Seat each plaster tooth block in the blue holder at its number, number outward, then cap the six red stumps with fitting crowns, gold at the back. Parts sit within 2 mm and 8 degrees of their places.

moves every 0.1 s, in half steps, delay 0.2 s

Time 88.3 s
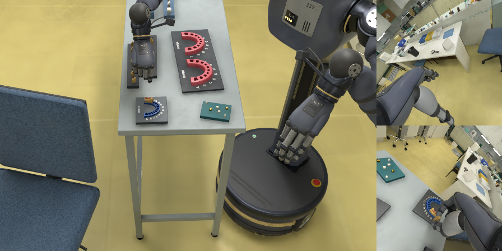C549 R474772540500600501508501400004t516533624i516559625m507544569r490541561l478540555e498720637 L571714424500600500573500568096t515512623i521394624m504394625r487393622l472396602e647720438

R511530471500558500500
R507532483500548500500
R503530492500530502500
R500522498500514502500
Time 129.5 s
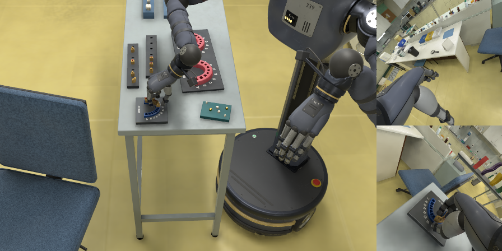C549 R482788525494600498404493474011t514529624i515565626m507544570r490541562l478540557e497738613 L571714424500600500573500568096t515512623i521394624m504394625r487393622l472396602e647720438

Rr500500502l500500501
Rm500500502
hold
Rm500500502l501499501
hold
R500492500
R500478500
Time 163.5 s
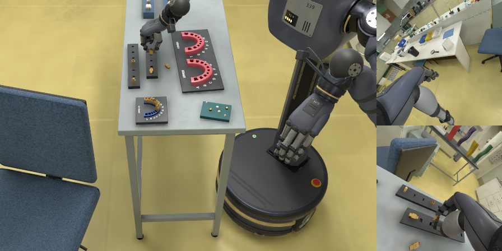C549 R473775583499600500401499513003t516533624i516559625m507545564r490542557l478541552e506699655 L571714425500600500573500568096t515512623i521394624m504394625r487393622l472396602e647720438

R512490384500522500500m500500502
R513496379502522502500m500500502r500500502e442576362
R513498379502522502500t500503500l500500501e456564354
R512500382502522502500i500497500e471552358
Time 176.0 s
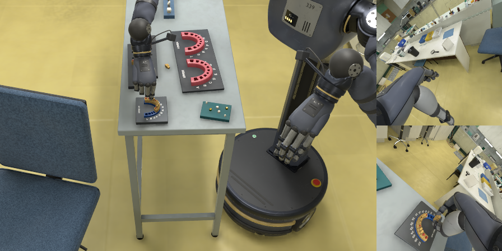C549 R476774521500600501523501403003t516534624i516560626m507544569r490541561l478540555e486700618 L571714424500600500573500568096t515512623i521394624m504394625r487393622l472396602e647720438

R505528491500456500500
R503526496498476500500
R500516500500490500500
hold
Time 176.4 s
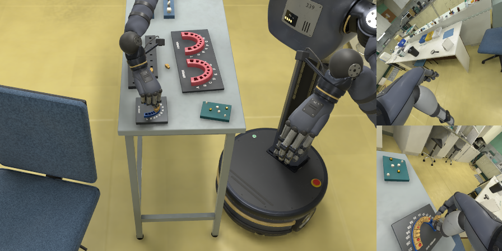C549 R478780518500600500557500418003t516534624i516560626m507544569r490541561l478540555e485707608 L571714424500600500573500568096t515512623i521394624m504394625r487393622l472396602e647720438

hold
hold
R500508502494498497500
R497516504489496494500e503514507
R499518504493496495500e502512500
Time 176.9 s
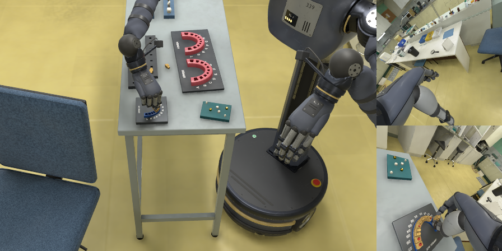C549 R478781518500600500559500419003t516534624i516560626m507544569r490541561l478540555e485709606 L571714424500600500573500568096t515512623i521394624m504394625r487393622l472396602e647720438

R500514502e501506496
R502510500
R502506500
R502504500
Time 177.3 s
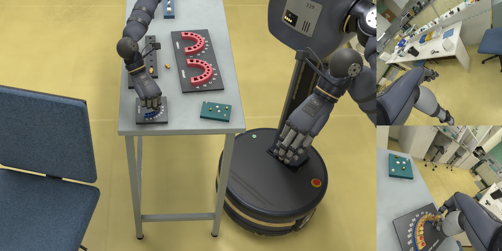C549 R478784518503600496561495421003t516534624i516560626m507544569r490541561l478540555e486711606 L571714425500600500573500568096t515512623i521394624m504394625r487393622l472396602e647720438

hold
hold
hold
hold
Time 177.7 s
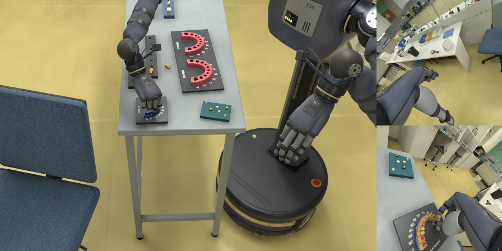C549 R478785518503600496561495421003t516534624i516560626m507544569r490541561l478540555e486712606 L571714424500600500573500568096t515512623i521394624m504394625r487393622l472396602e647720438

hold
R500502500
R500504500
R500504500
R500504500
hold
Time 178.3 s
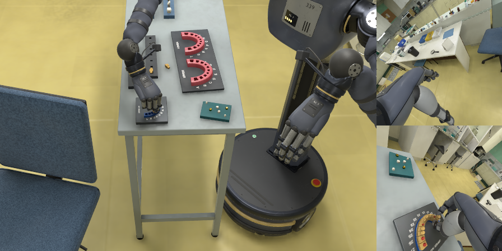C549 R478786518503600496561495421003t516534624i516560626m507544569r490541561l478540555e486712606 L571714424500600500573500568096t515512623i521394624m504394625r487393622l472396602e647720438

hold
hold
R500504500
R500506500
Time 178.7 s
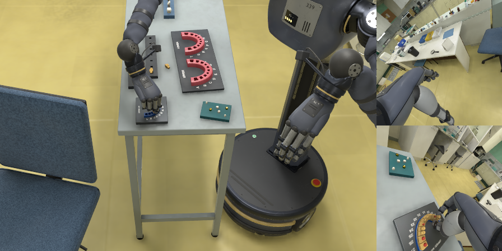C549 R478786518503600496561495421003t516534624i516560626m507544569r490541561l478540555e486712606 L571714424500600500573500568096t515512623i521394624m504394625r487393622l472396602e647720438

R500506500
R500504500
hold
hold
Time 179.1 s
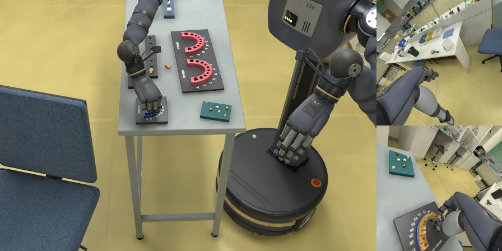C549 R478788518503600496561495421003t516534624i516560626m507544569r490541561l478540555e486713606 L571714424500600500573500568096t515512623i521394624m504394625r487393622l472396602e647720438

hold
Rt499501500i500498499
Rt501500500i500499500
R500500502t500499500i500502500
Rt500497500i499503500
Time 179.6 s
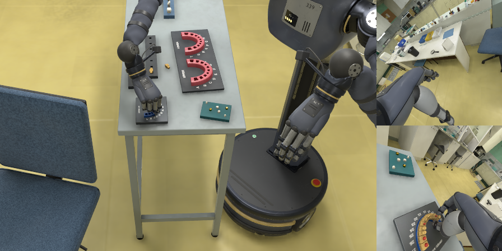C549 R478788518503600496561495421003t515533624i516560625m507544569r490541561l478540555e486713606 L571714424500600500573500568096t515512623i521394624m504394625r487393622l472396602e647720438

Rt500496500i500504500
hold
Rt500498500i500503500m500500502r500500502l500500502
Rm500499503r500499503l500499503
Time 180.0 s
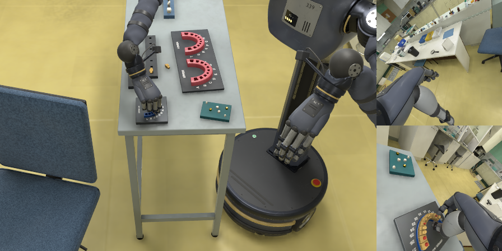C549 R478788518503600496561495421008t516530624i515563626m507544569r490541561l478540555e486713606 L571714424500600500573500568096t515512623i521394624m504394625r487393622l472396602e647720438

Rt499499500m500499503r500498503
Rm499500502r500499503l501499503
Rm499500502
hold
